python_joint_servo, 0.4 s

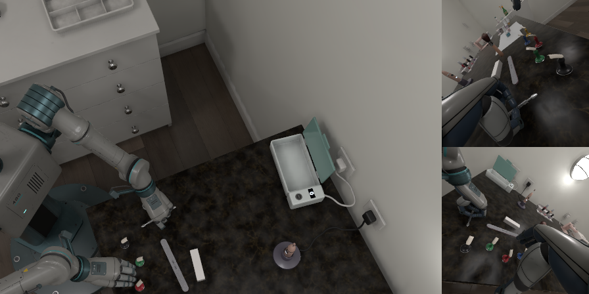R joints 156 51 45 127 89 57 -156, 458 -90 134, 0 0 -100, 88 47 0, 93, tips 15 -10 122, 21 103 119, 4 105 123, -13 105 119, -28 102 98. L joints 164 -9 2 131 -86 24 59, 470 121 3, 0 0 -100, -89 47 0, 0, tips 18 -38 104, 20 -54 102, 6 -33 76, -8 -29 69, -17 -31 61. Torso joints 604. Camera 817 -178 1571, -16 36 -92, 90 43 1
right.servo_j([2.726, 0.891, 0.779, 2.223, 1.552, 0.987, -2.723])
right.gripper.move(0.093)
right.move_thumb(0.015, -0.010, 0.122)
right.move_index(0.021, 0.103, 0.119)
right.move_middle(0.004, 0.105, 0.123)
right.move_ring(-0.013, 0.105, 0.119)
right.move_little(-0.028, 0.102, 0.098)
left.servo_j([2.859, -0.157, 0.041, 2.288, -1.495, 0.410, 1.033])
left.gripper.move(0.000)
left.move_thumb(0.018, -0.038, 0.104)
left.move_index(0.020, -0.054, 0.102)
left.move_middle(0.006, -0.033, 0.076)
left.move_ring(-0.008, -0.029, 0.069)
left.move_little(-0.017, -0.031, 0.061)
torso.move(0.604)

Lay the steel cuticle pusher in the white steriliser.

left.servo_j([2.954, -0.176, 0.038, 2.284, -1.754, 0.438, 1.300])
left.move_thumb(0.018, -0.041, 0.102)
left.move_index(0.020, -0.052, 0.101)
left.move_ring(-0.008, -0.029, 0.068)
left.move_little(-0.016, -0.031, 0.061)
